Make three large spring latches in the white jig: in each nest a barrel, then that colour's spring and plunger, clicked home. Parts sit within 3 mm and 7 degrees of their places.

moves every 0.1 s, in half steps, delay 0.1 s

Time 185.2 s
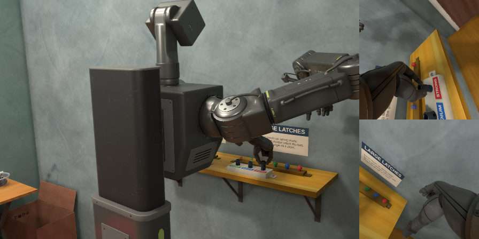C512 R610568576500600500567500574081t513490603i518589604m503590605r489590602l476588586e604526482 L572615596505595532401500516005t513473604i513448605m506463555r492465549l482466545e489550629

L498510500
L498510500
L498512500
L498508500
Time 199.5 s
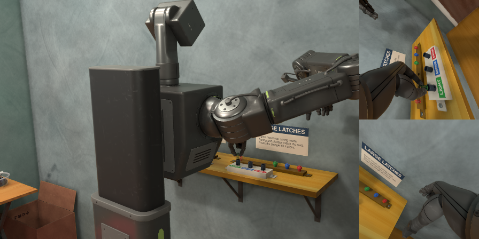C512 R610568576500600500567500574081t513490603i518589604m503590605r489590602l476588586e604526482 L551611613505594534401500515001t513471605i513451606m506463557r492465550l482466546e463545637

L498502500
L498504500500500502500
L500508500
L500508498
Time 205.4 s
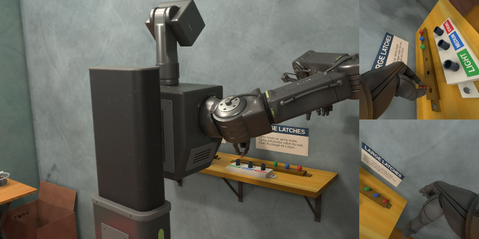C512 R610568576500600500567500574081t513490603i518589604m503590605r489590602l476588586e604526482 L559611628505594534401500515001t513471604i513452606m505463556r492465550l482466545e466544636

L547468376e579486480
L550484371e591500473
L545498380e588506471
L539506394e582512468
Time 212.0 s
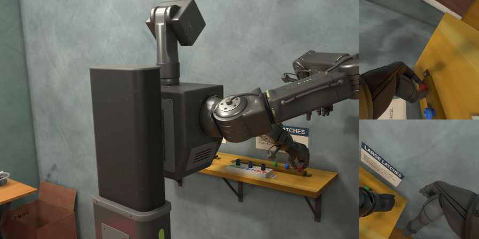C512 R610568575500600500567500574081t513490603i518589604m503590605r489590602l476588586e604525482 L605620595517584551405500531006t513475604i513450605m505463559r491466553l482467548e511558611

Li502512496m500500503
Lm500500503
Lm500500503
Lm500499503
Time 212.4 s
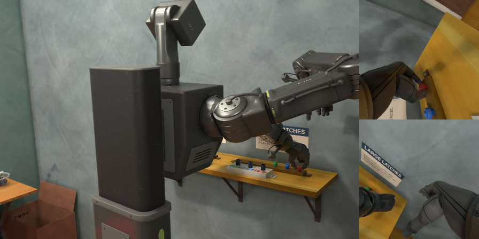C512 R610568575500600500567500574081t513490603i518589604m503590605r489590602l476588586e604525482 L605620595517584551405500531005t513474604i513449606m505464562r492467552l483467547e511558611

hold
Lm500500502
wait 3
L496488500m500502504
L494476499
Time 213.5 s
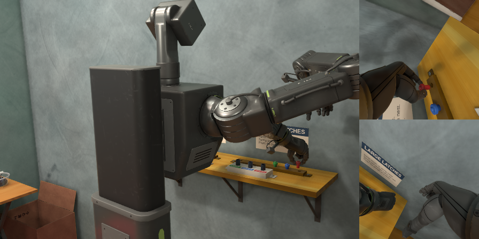C512 R610568575500600500567500574081t513490603i518589604m503590605r489590602l476588586e604525482 L601611596517584552405500531004t513474604i513449606m505466571r492467552l483467547e508553616

L387462504e425464562
L379478505
L385494504498502502500
L399506501
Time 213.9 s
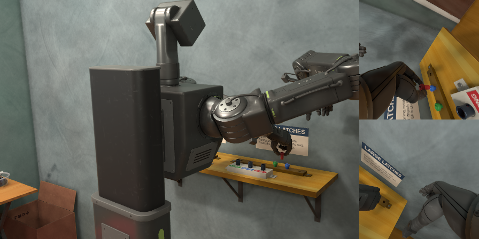C512 R610568576500600500567500574081t513490603i518589604m503590605r489590602l476588586e604526482 L581606596518584551405501532004t513474604i513449606m505467573r492467552l483467547e494548626

L428514500
L454518501498500502500
L478514502
hold
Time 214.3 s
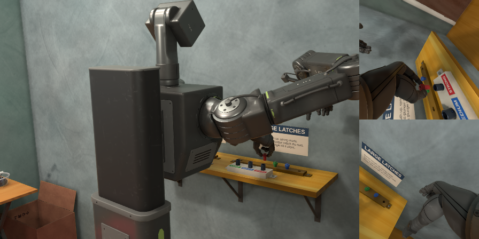C512 R610568576500600500567500574081t513490603i518589604m503590605r489590602l476588586e604526482 L572608596518584550405501533004t513474604i513449606m505467573r492467552l483467547e488550630

hold
hold
hold
hold
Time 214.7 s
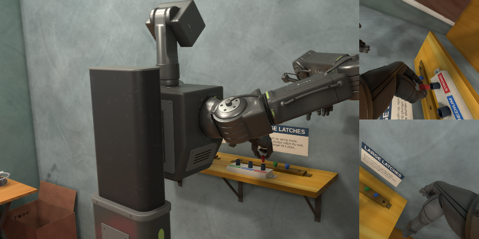C512 R610568576500600500567500574081t513490603i518589604m503590605r489590602l476588586e604526482 L572609596518585550405501533004t513474604i513449606m505467573r492467552l483467547e487550630

hold
L496502498m500501504
L498506498498500500500
L498508498m499501504
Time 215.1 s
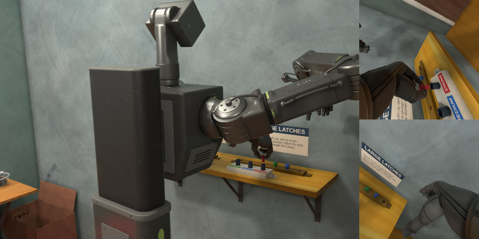C512 R610568576500600500567500574081t513490603i518589604m503590605r489590602l476588586e604526482 L572609596518585550405501532004t513474604i513449606m505467576r492467552l483467547e488550630

L498508498m499500504
L498506500m500500504
L498506500m500500504
hold
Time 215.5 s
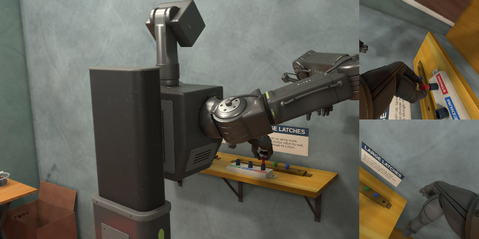C512 R610568576500600500567500574081t513490603i518589604m503590605r489590602l476588586e604526482 L572610596518585549405501533004t513474604i513449606m505467580r492467552l483467547e488551630

hold
hold
L496500500m500500503
hold
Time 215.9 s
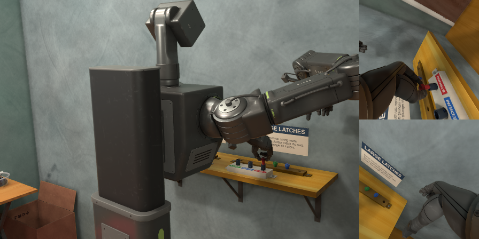C512 R610568576500600500567500574081t513490603i518589604m503590605r489590602l476588586e604526482 L572611596518585549405501533004t513474604i513449606m505467583r492467552l483467547e488551630

hold
L498500500m500500503
hold
Lm500499503
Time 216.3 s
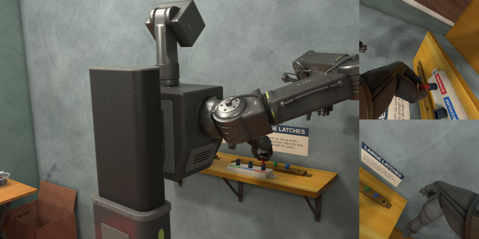C512 R610568576500600500567500574081t513490603i518589604m503590605r489590602l476588586e604526482 L572611596518585549405501532004t512474604i513449606m505467587r492467552l483467547e488552630

L498500500
hold
hold
Lm500499502
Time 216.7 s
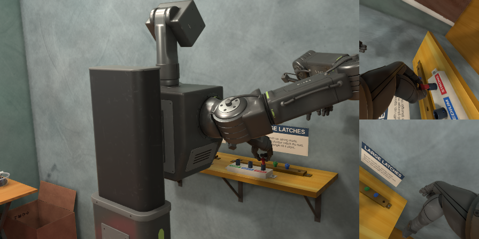C512 R610568576500600500567500574081t513490603i518589604m503590605r489590602l476588586e604526482 L572611596518585549405501532003t512474604i513450605m505467588r492467552l483467547e488552630

hold
hold
Li502509497m500500502
hold
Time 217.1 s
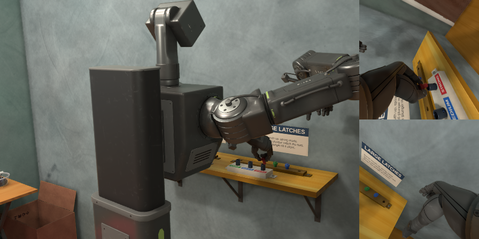C512 R610568576500600500567500574081t513490603i518589604m503590605r489590602l476588586e604526482 L572611596518585549405501532003t513474604i513450605m505466589r492467552l483467547e488552630

hold
L498502500i501510497m499498503
L498506500m499497504
L496508500m500496504
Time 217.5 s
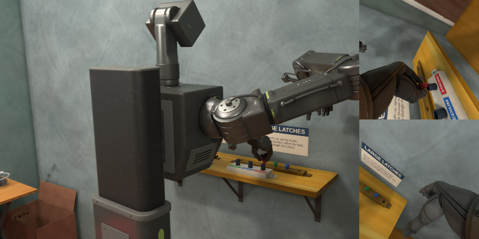C512 R610568575500600500567500574081t513490603i518589604m503590605r489590602l476588586e604526482 L572611596518585549405501532003t513474604i514449606m504467590r492467552l483467547e488552630

L496512500t500490497m500495505
L498512502m500494505
L498514502t500489497
hold
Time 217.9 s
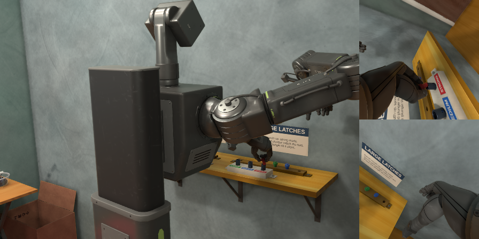C512 R610567575500600500567500574081t513490603i518589604m503590605r489590602l476588586e604526483 L571612596518585549405501532003t513475604i514450605m504467590r492467552l483467547e487552630

hold
hold
L498504500t500490497i501508497m500498503
L498498500t500495499i500504499m500499501e504488498
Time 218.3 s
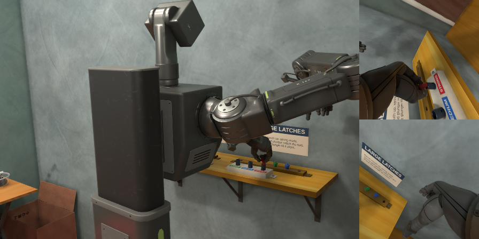C512 R610568575500600500567500574081t513490603i518589604m503590605r489590602l476588586e604526483 L571612596518585549405501532003t513475604i513450605m504467589r492467552l483467547e487553630

L498494500t501500500i500499500m500499500e500490500
L498492500t500501500m500500499e502490500
L496484500494500501500t500502500i500498500m500501500
L496476502488500501500t500502500i500498500m500501500
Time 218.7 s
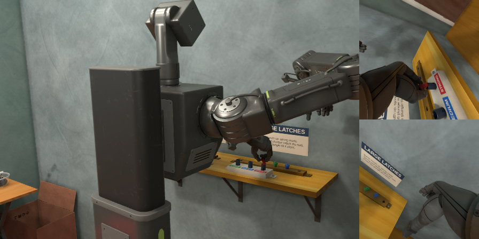C512 R610568576500600500567500574081t513490603i518589604m503590605r489590602l476588586e604526482 L572611596518585549405501532006t513476604i513449606m504467589r492467552l483467547e487551630

L494474501478500502500t500503500i499495500m500501495r500500501l500500501
L492480501474502501500i499495500m500501484r500500502
L494488501478502502500t500501500m501500482l500500502
L496492502t500499500m501498485r500500502l500500502
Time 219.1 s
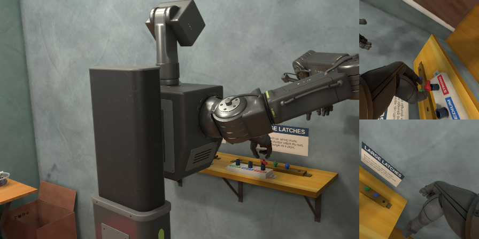C512 R610568575500600500567500574081t513490603i518589604m503590605r489590602l476588586e604526482 L571608596517591538406504533010t513479604i513445605m504468579r492467553l482467547e483549632

Lm501497490
Lm500497492r500500501l500500501
Lr500500501l500500501
hold
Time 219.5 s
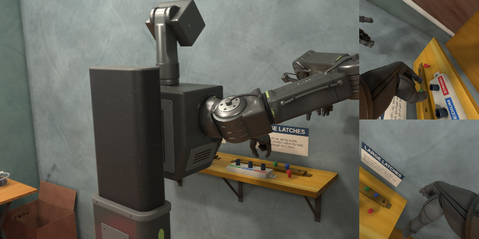C512 R610568576500600500567500574081t513490603i518589604m503590605r489590602l476588586e604526482 L571607596517592535406505533011t513478604i513444605m505465565r492467555l482467549e483549632

Lt501494500i504506500m500503502
Lt501489500m500499506
Li503506500m499497508
Lt500494500i502506500m499496508
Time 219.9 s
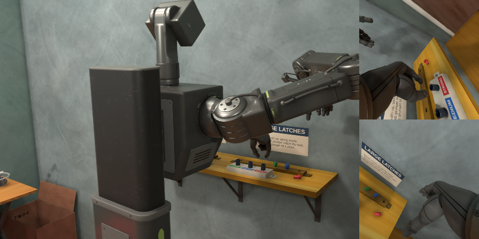C512 R610568576500600500567500574081t513490603i518589604m503590605r489590602l476588586e604526482 L571607596517592535406505533000t514470604i516449606m505464569r492467555l482467550e483549632

Lm500498506
Lm500500505
Lm500500504
Lm500500504
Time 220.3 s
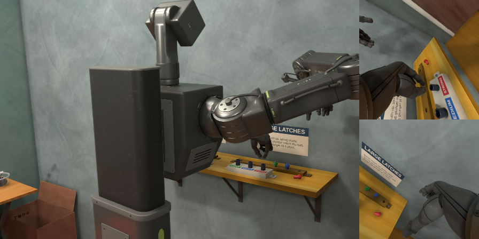C512 R610568576500600500567500574081t513490603i518589604m503590605r489590602l476588586e604526482 L571607596517592535406505533000t514468604i518454606m505462577r492467555l482467550e483549632

Lm500500504
Lm500500504
Lm500500504
Lm500500504
Lm500500504
Lm500500504
L498500500498500500500m500500504
L498500500490500501500m500499504
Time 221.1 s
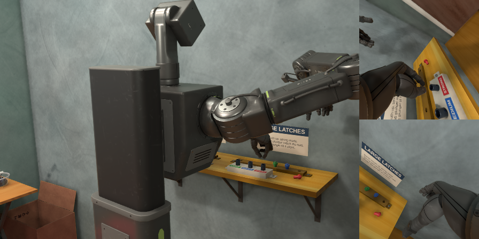C512 R610568576500600500567500574081t513490603i518589604m503590605r489590602l476588586e604526482 L571607596517592535406505533000t514468604i518454606m505462586r492467555l482467550e483549632

L498500502482500502500m500499504
L498498502476502501500m500499504
L498498504474502501500m500499504
L498498504474502501500m500498504
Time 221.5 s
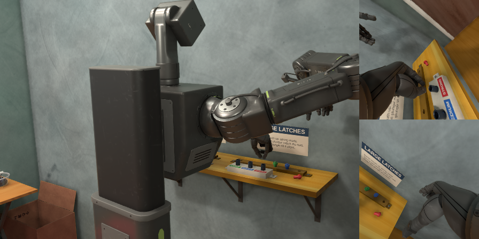C512 R610568576500600500567500574081t513490603i518589604m503590605r489590602l476588586e604526482 L571608596516596523406508533000t513468604i518454606m504461592r492467555l482467550e480550633

L498500504472502503500m500498504
L498500504472500503500m500498504
L498500504472500503500m499498504
Re500498502 L498500504474502501500m499498504e490500503
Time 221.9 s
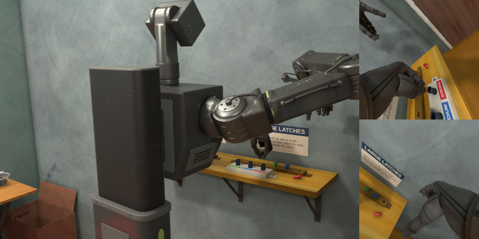C512 R610568576500600500567500574081t513490603i518589604m503590605r489590602l476588586e604526482 L571608596514599509406511532000t513468604i518454606m504459596r492467555l482467550e477550634

L498500502476502501500m499498504
L498502502484502500500m500497504
L498506500m500497504
L498510500m500497503
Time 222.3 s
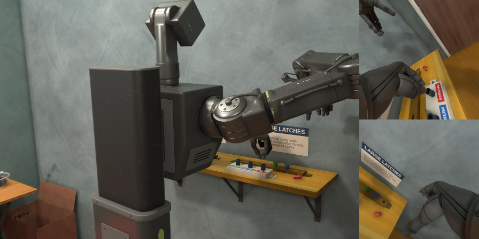C512 R610568576500600500567500574081t513490603i518589604m503590605r489590602l476588586e604525482 L571608596513599496406514531000t513468604i518454606m503456601r492467555l482467550e476551634

L498514500m500497503
L496514500
L496512500
L496510500
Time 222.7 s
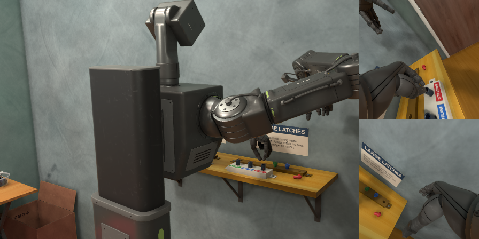C512 R610568576500600500567500574081t513490603i518589604m503590605r489590602l476588586e604525482 L571611597513599495406514531002t513467604i518454606m503452605r492467555l482467550e476552634

L498506500
L498504500
hold
hold
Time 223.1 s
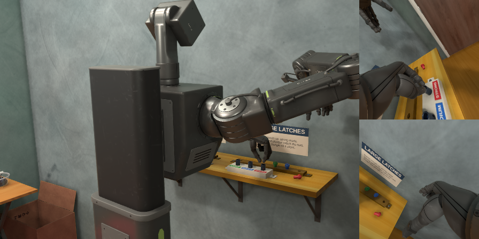C512 R610568576500600500567500574081t513490603i518589604m503590605r489590602l476588586e604525482 L570612597513599496406514531002t513467604i518454606m503452605r492467555l482467550e476553634

hold
L498496500t499504500i497498500m501510488
L498492500t499510500i495491500m502514464
L498486500t499515500i497486500m501509463
